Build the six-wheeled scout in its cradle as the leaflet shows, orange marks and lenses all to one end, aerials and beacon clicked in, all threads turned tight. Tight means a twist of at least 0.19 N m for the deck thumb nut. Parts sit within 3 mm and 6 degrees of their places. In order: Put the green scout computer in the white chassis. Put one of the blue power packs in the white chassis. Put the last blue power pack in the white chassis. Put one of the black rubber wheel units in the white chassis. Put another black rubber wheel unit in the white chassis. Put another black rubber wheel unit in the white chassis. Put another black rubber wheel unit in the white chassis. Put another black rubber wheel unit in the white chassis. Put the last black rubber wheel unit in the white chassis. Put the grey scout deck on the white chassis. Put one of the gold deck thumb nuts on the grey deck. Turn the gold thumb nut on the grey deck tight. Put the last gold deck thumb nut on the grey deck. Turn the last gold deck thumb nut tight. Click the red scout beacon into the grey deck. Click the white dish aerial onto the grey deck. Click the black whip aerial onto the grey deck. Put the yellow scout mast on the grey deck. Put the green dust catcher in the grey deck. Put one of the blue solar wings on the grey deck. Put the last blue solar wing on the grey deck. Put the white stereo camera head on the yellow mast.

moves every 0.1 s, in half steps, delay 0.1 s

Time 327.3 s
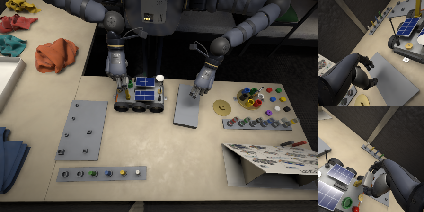C564 R472634346502600500500500400056t515511624i524582626m506582625r490543556l478542551e396565396 L555654348499600500542500591033t515477624i524430625m506430625r490460566l479461560e631587414

R468468505i500501500r500498507l501498506
R433468510r500500504l500500503
R402476515r500500502l500501503e420526577
R381488518r500500502l500500502e415544592
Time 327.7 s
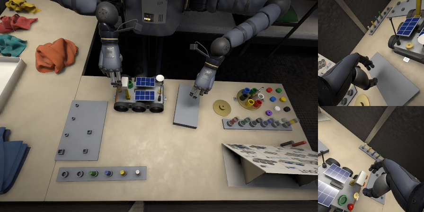C564 R463627347502600500500500400059t515509624i524584626m506584625r490541562l478540556e385567407 L555654348499600500542500591033t515477624i524430625m506430625r490460566l479461560e631587414

R380498520r500500502e419560593
R387502519r500500502e432566591
R406502514r500500502l501500501
R426504510l501500501
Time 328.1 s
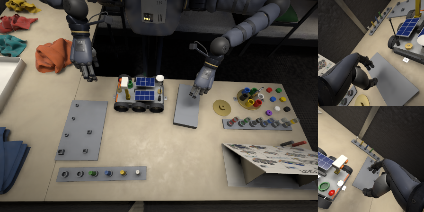C564 R437627352502600500500500400059t515509624i524584626m506584625r490541564l478540558e370581427 L555654348499600500542500591033t515477624i524430625m506430625r490460566l479461560e631587414

R449502507r500499501
R470500504l500499501
R486500501
hold
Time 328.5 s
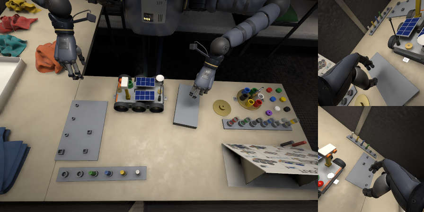C564 R427627353502600500500500400059t515509624i524584626m506584625r490540566l479539559e367587433 L555654348499600500542500591033t515477624i524430625m506430625r490460566l479461560e631587414

hold
hold
hold
hold
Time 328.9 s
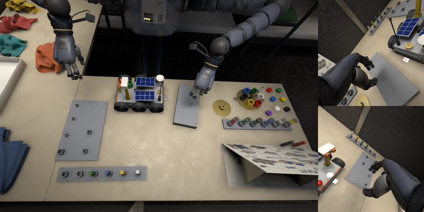C564 R427627353502600501500501400059t515509624i524584626m506584625r490540566l478539560e367587433 L555654348499600500542500591033t515477624i524430625m506430625r490460566l479461560e631587414

hold
hold
hold
hold
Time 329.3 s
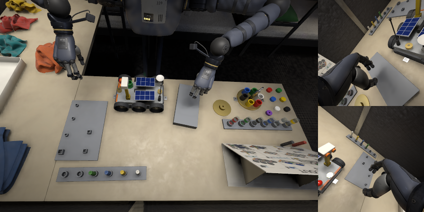C564 R427627353502600501500501400059t515509624i524584626m506584625r490540566l478539560e367587433 L555654348499600500542500591033t515477624i524430625m506430625r490460566l479461560e631587414

done
